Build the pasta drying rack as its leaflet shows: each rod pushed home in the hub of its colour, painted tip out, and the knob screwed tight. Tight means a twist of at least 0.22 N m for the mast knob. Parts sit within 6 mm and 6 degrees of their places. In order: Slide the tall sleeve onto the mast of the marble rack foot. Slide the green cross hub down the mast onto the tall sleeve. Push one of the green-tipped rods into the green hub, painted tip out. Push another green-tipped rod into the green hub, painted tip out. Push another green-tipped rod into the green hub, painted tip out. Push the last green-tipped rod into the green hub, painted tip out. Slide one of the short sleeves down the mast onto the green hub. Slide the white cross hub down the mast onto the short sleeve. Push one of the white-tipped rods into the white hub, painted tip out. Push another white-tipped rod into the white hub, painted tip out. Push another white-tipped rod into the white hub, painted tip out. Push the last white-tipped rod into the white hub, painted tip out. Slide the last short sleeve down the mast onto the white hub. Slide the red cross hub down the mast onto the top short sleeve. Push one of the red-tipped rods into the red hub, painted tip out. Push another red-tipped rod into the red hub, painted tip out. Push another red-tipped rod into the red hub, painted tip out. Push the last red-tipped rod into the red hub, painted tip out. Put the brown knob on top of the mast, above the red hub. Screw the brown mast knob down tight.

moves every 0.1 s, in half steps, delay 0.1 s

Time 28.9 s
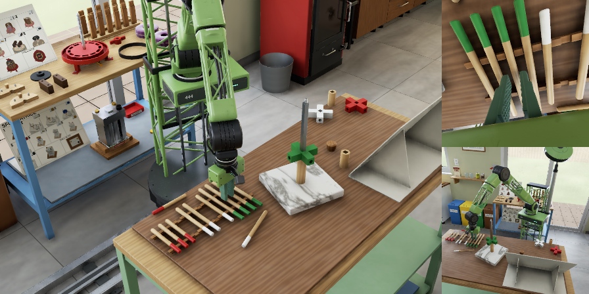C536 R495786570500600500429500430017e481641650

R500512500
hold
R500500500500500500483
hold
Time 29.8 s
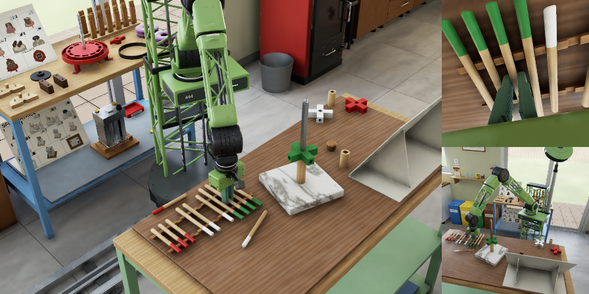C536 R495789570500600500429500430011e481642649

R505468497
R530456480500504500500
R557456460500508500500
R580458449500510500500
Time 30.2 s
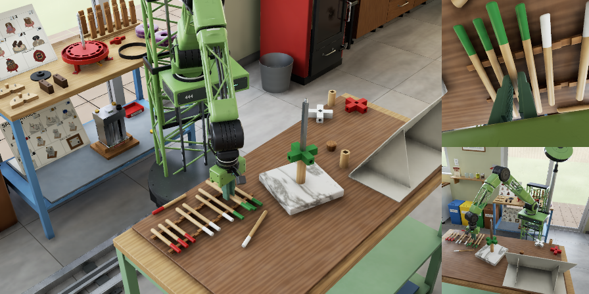C536 R500781567500600500427500431011e484641651

R594458445500512500500
R604460448500514500500
R606460453498512499500
R608460460498512499500
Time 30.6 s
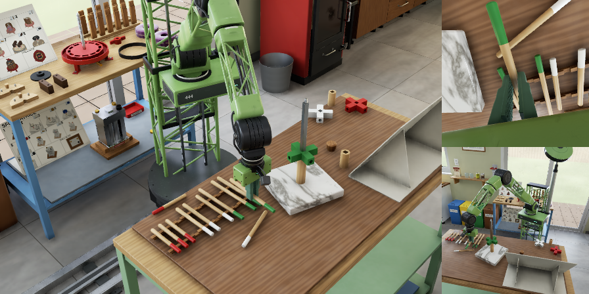C536 R517773557499600501422500437011e492645649

R611464465500514500500
R614462473501514498500
R614462479499512497500
R614464487498512499500
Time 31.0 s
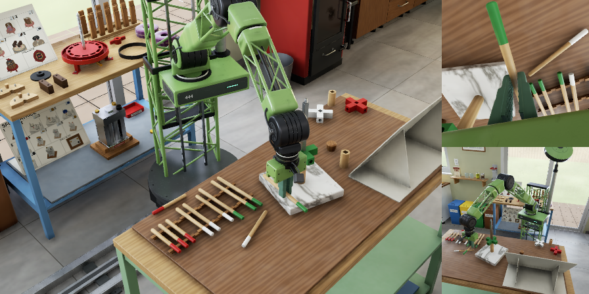C536 R544763549500600501416500446011e509654647

R611468495500514500500
R596474504500512500500
R575480510500510500500
R551492513
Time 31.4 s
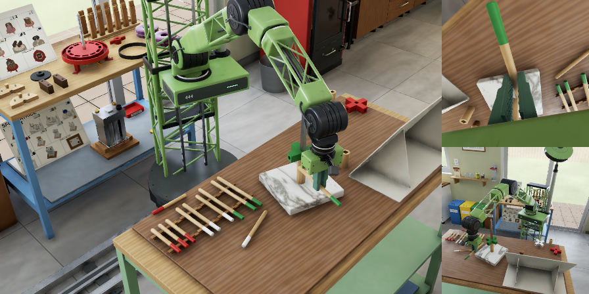C536 R565757548499600500411500454011e518659648

R527500513501504498500
hold
R501500503
hold
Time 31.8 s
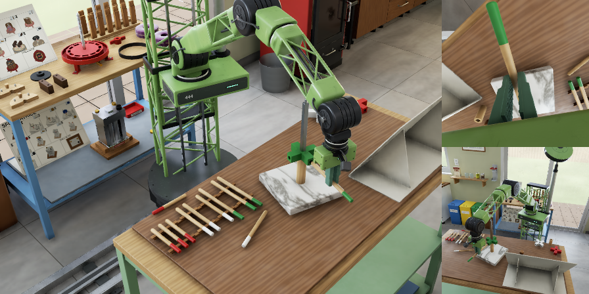C536 R572756551500600500410500457011e522660649

R500500500
hold
R497498503
R496498505
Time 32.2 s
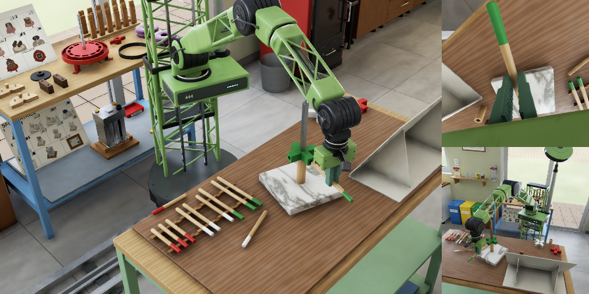C536 R572757551500600501410500457011e522660649

R496498507
R497500509
R497500509
R495500509
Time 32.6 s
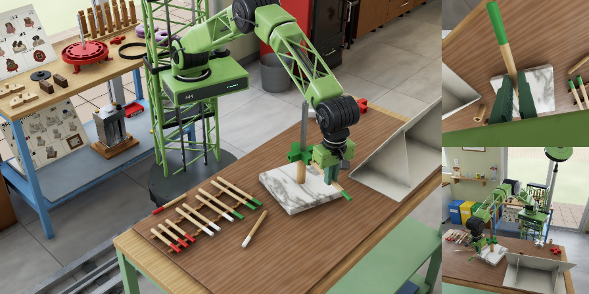C536 R571756552500600500410500457011e521658651

R495502509
R494500511
R497498509
R495498509
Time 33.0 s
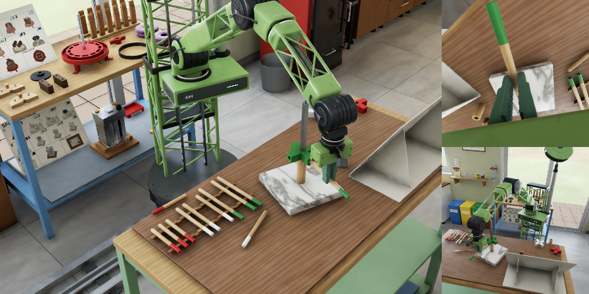C536 R570756554500600501410500457011e521655652

R495500509
R495500509
R497500509
R496500511
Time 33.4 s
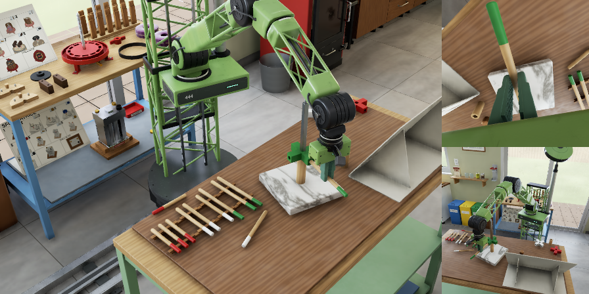C536 R569756556500600500410500457011e520653653

R494500511
R495500509
R496498507
R497498509
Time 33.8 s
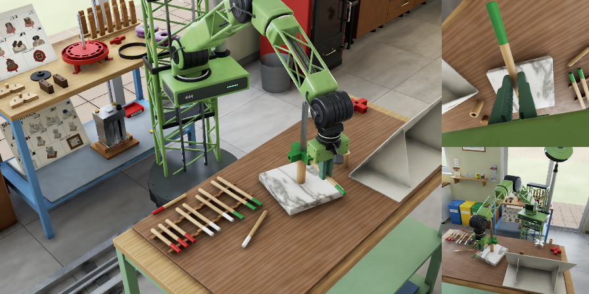C536 R568756558500600501410500457011e519651655

hold
R500500500
hold
hold
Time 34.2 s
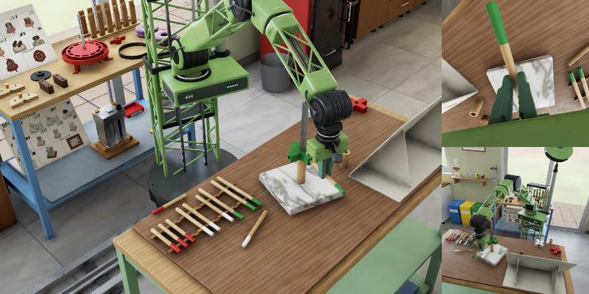C536 R568756559500600500410500457011e519651655

hold
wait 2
R500500500500500500514
R500500500499500502510
hold
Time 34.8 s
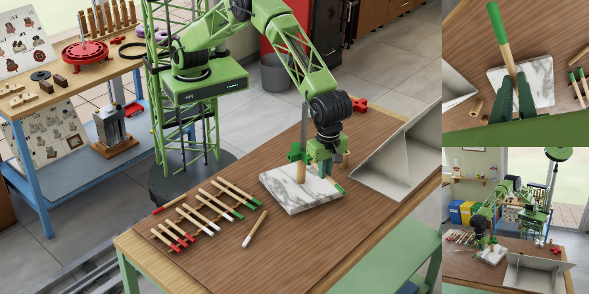C536 R568756559500600500410500457011e519651655

R500500500500500500500
R498498499
R500486500
R497472497
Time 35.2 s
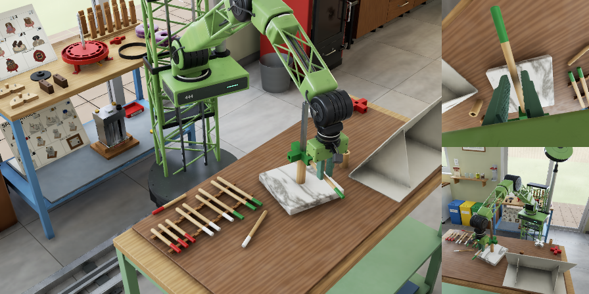C536 R568756559500600500410500457021e519650655

R480460485500496500500
R456460473500492500500
R423486477500488500500
R398516491500486500500
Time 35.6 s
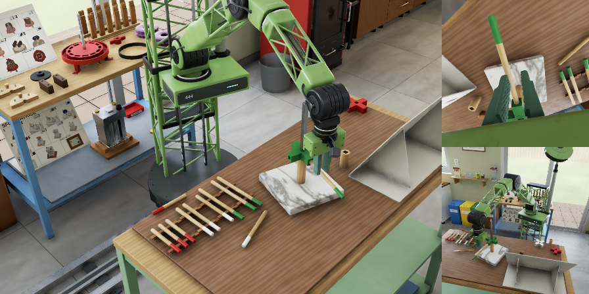C536 R563748556500600500411500454021e516649655

R387534505500484500500
R390538514500484500497
R394544522500486500500
R396546529500486500500
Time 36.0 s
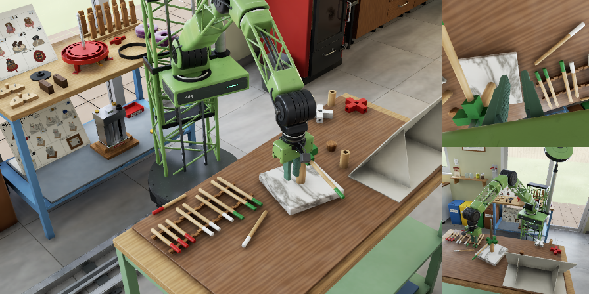C536 R540754556500600500417500444021e503643654

R399546538500486500500
R403548544499488502500
R406550547499488502500
R414548549502488501500
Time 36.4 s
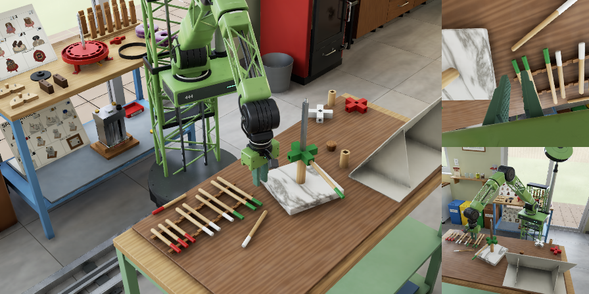C536 R518765564500600499423500436018e492637656

R428544546502490501500
R446538537500492500500
R468528525
R483520513499498502500
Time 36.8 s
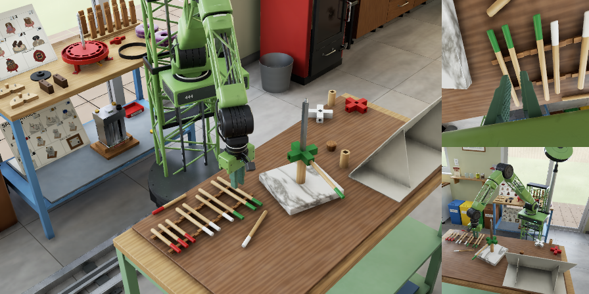C536 R501775574500600499429500430018e483634657

R494512506
hold
hold
hold
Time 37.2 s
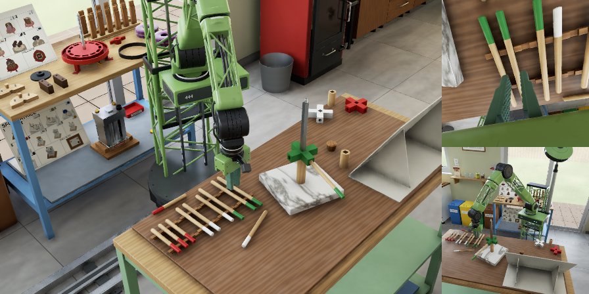C536 R500777575500600499429499430018e483634657

R500514500
R501530498
R501542498
R500542500
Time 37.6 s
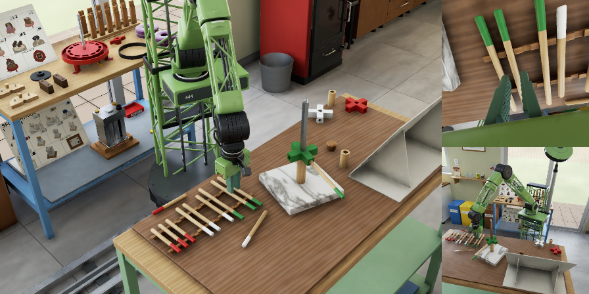C536 R500782575499600499429499430018e483635655

R500536500
R500526500
hold
hold
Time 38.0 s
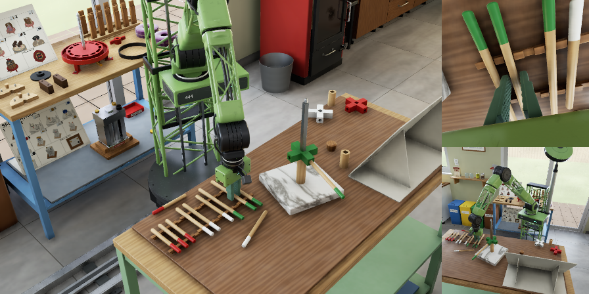C536 R500788575499600499429499430018e484640652

R500500500500500500482
hold
hold
hold
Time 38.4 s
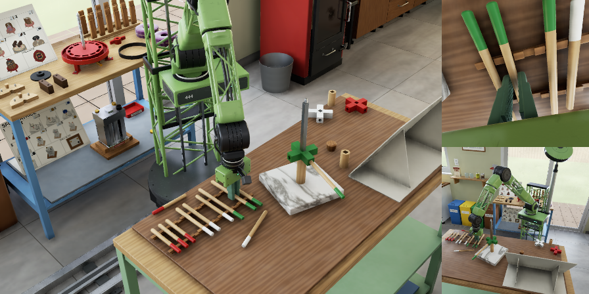C536 R500788575499600499429499430011e484640652

hold
hold
R500486500
R501466498
R507436492500498500500
